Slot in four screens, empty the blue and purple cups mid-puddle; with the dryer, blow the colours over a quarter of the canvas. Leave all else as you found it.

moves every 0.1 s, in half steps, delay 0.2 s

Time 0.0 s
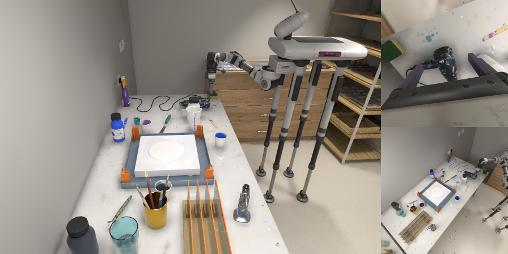C529 R539660668499600501499501400110e587621742

hold
R500496500
R500486500e500486500
R500474500e500472500
R500462500e500462500
R500452500e500456500
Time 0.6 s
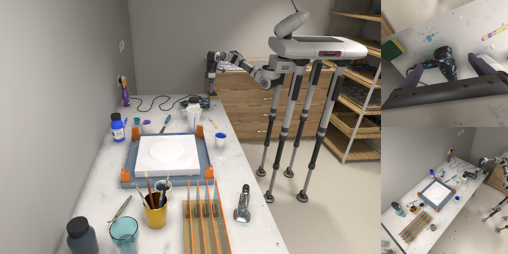C529 R539657668499600501499501400110e587618742

R500448500e500452497
R500454500e500456500
R500460500e500460500
R500460500e500460500
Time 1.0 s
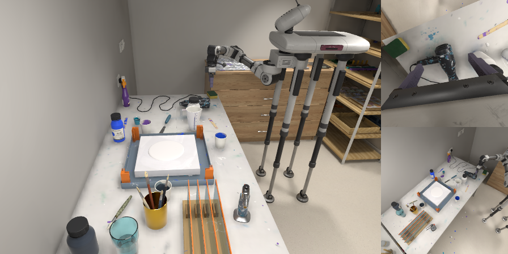C529 R539646668499600501499501400110e587608742

R500460500e500460500
R500458500e500460500
R500464500e500462500
R500464500e500464500
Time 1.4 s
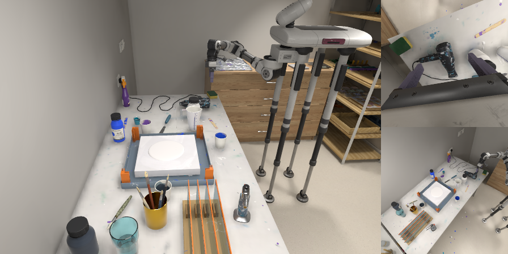C529 R539637668499600501499501400110e587600742

R500464500e500464500
R500464500e500464500
R500464500e500464500
R500464500e500464500
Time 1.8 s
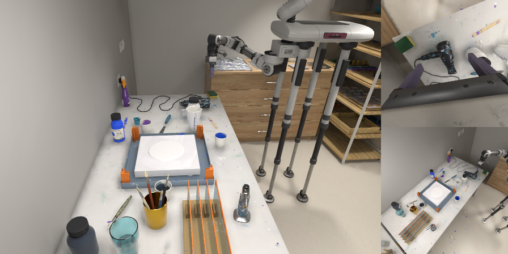C529 R539629668499600501499501400110e587592742

R500470500e498466501
R500482500e500474503
hold
hold
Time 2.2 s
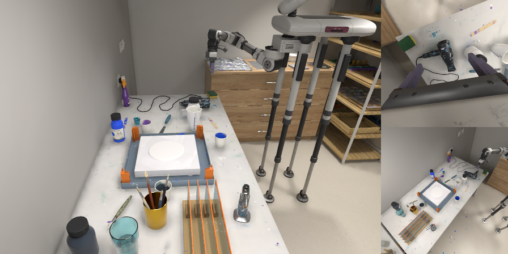C529 R539623668499600501499501400110e587585742

R500500500
hold
hold
R501498494498496501500
R503494487498492504500
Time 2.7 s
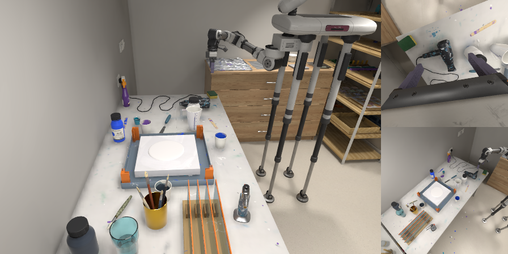C529 R539623668499600501499501400110e587585742

R508490475496486508500
R512486464495482512500
R513482456493476516500
R515480452492472519500
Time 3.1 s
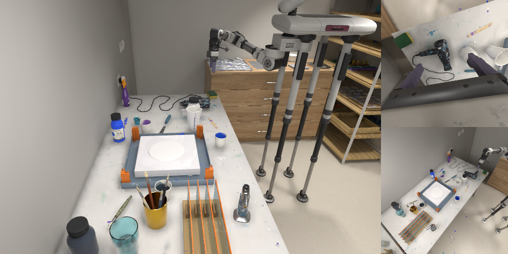C529 R541621663494600498509498400110e586585741

R516480448491472518500
R516478448491472518500
R516478448491470518500
R515478449492470519500
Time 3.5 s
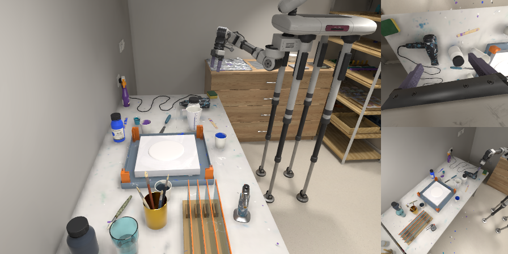C529 R544617652481598489530495405110e584585740

R516478448492472519500
R516480448491472518500
R516478448491472518500
R516478448491472518500
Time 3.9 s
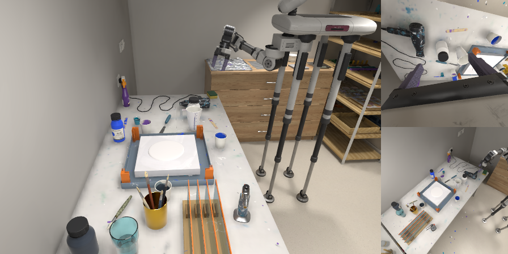C529 R547612641471593479551496414110e582586737

R516480453493474516500
R515484459493476514500
R509488470495484509500
R505492481497490505500
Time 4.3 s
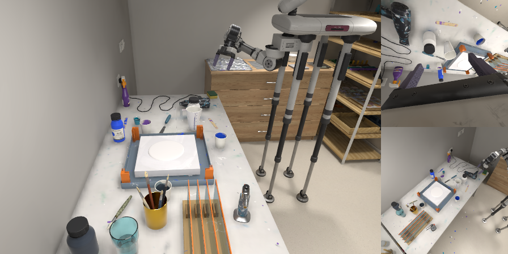C529 R550608630465588468567499426110e579587734

hold
hold
hold
hold
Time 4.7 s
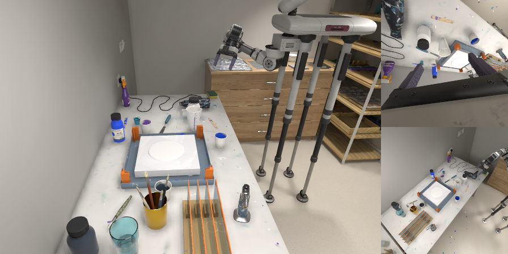C529 R551607628465587465570500429110e578587733

hold
R503500513503500497460
R509500529506500495460
R516498557514500489460
R521498582520500483500
R526498600523500478460
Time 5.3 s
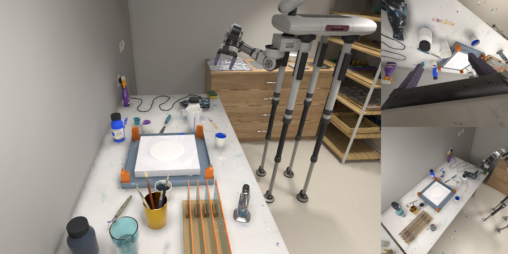C529 R552607632467589468570500429104e580587736

R528496609526500476460
R527496605525500477460
R524496592522500479471e548478533
R518496568517500483500e550462526
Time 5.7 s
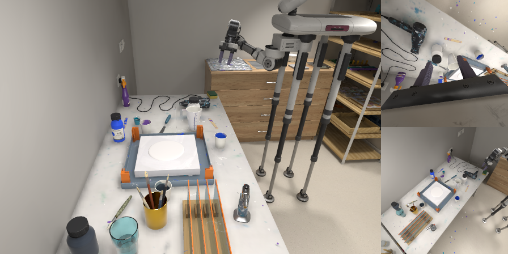C529 R558606654482597484570501429046e588587744

R512498542511500488500e536470515
R505500519e515488506
Re503498500
hold
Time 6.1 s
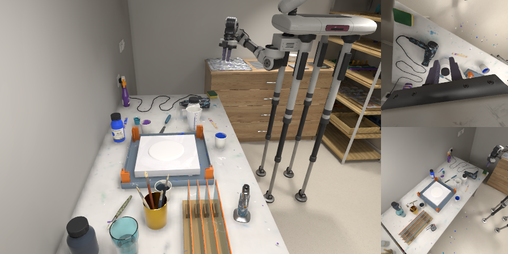C529 R562606666493600494571501429024e596581748

hold
hold
B500501500
B501504500
R500500500 B502506501
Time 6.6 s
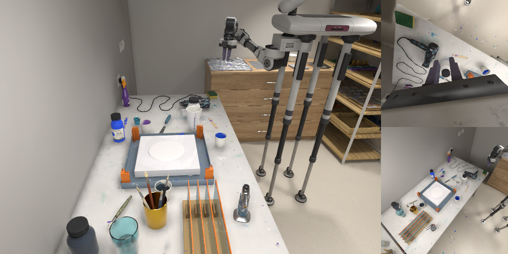C529 R562606667493600494571501429024e596581748

B504509501
B504512501
B505514501
B506516501
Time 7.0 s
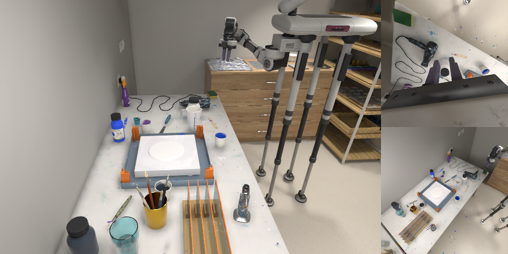C529 R560606663493600494571501429024e595581744

B507519501
B507521501
B508524502
B509526502
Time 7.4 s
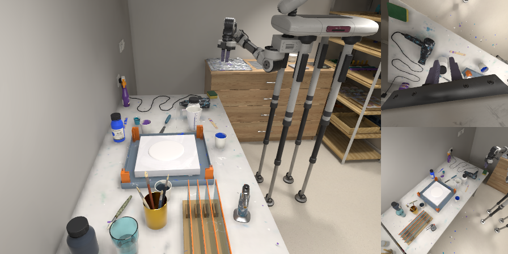C529 R557606654493600494571501430024e592581736

B510528502
B510530502
B511532503
B512533503
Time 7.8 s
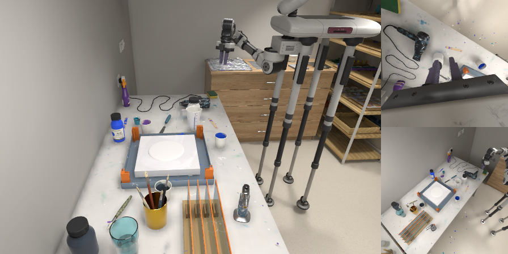C529 R553606641493600494571501430024e587581723

B512535503
B513537503
B513539503
B514540503
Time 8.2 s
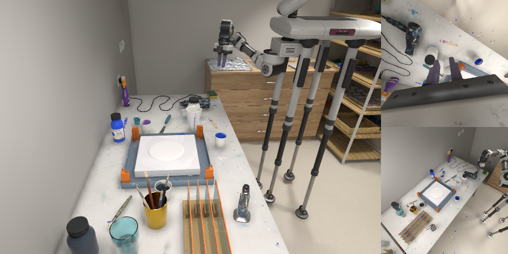C529 R548606625493600494572501431024e581581707

R500500500 B514541503
B515542503
B515543503
B515544503
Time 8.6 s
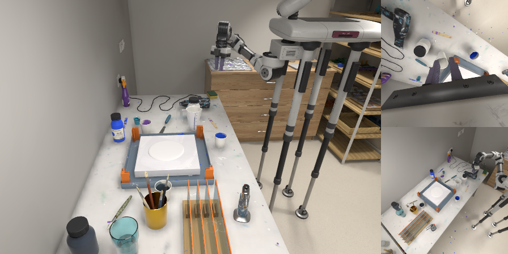C529 R543606606493600494573501431024e575581688

B516545504
B516545504
B516546503
B516546503
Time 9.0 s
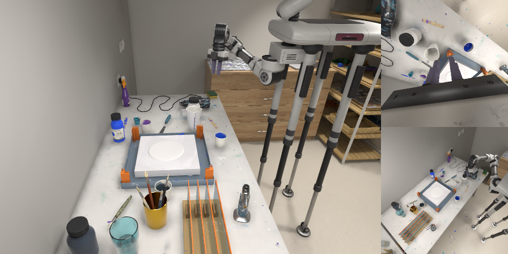C529 R537606584493600494573501432024e568581667

B516546504
B516546504
B516546503
B516546503
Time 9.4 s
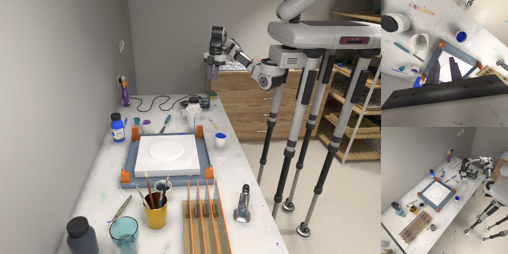C529 R531606563493600494574501433024e561581646

B515545504
B515544504
B515543503
B515543503
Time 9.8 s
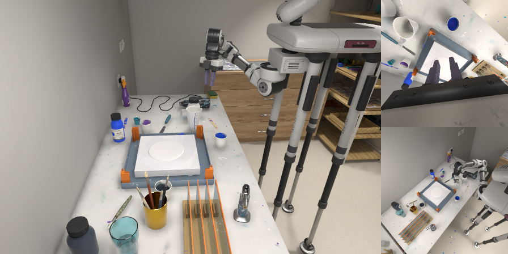C529 R525606541493600494575501434024e554581624

B515542503
B514541503
B514539503
B513538503
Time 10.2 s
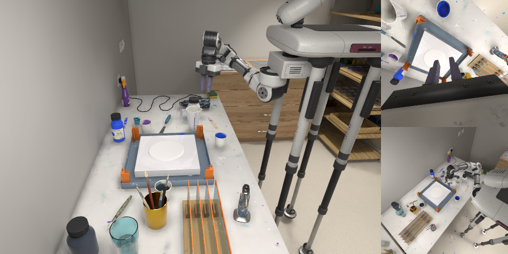C529 R520606521493600494575501434024e548581605

B513536503
B512534503
B511532503
B510531502
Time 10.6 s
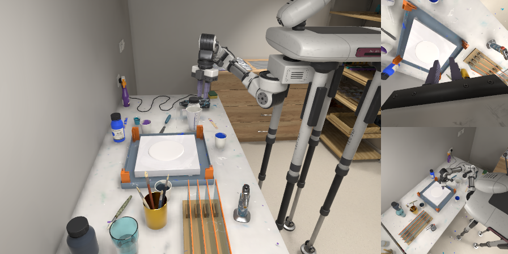C529 R515606504493600494576501435024e543581588

B510529502
B510527502
B509525502
B508522502
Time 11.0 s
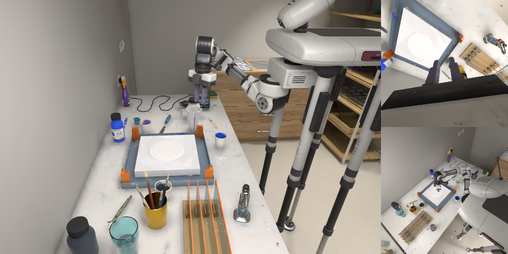C529 R512606490493600494576501436024e539581574

B507520501
B506518501
B505515501
B504512501
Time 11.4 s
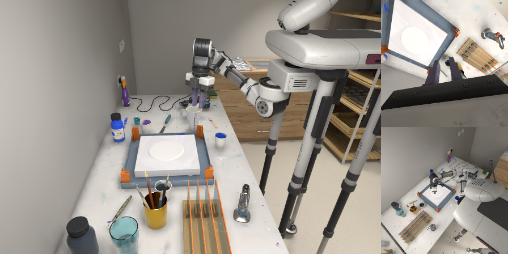C529 R510606480493600494577501436024e537581564

B504510501
B503508501
B502505500
hold
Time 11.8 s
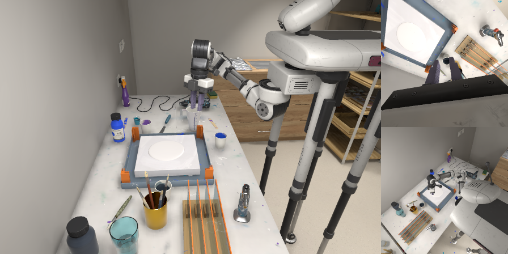C529 R509606475493600494577501436024e535581559

hold
hold
hold
R502508490500496500500
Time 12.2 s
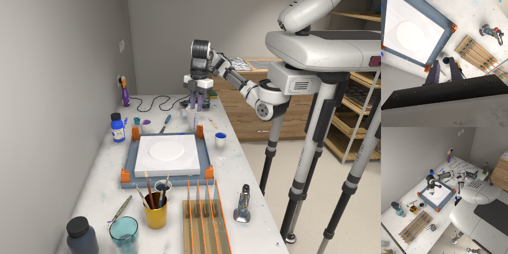C529 R508606475493600493577501436024e535581559

R505518478502490499500
R508534457502480499500
R513548437502472499500
R521558425503466497500
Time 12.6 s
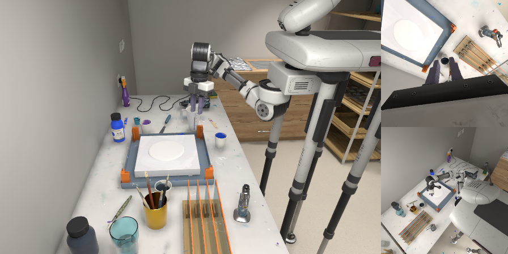C529 R509610470494600494582501442024e531583556

R525562420504464499500
R526564419504462499500e445510431
R528564417504462499500e447512427
R532564419504462499500e449516420
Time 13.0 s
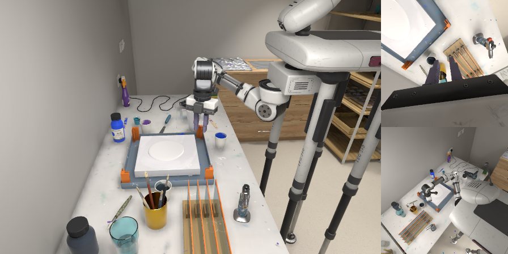C529 R514623452497600496594501466024e519586542

R535564419502462499500e455518420
R535560427502464499500e462518423
R533552436503468500500e467520426
R523536452503478500500e477516444
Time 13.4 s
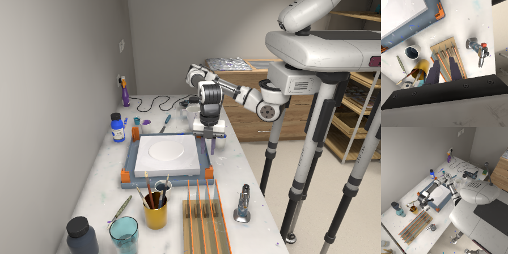C529 R521637435499600499600501494024e509589525

R514522470500486500500e489506465
R507510486500494500500e496502485
hold
R498500501
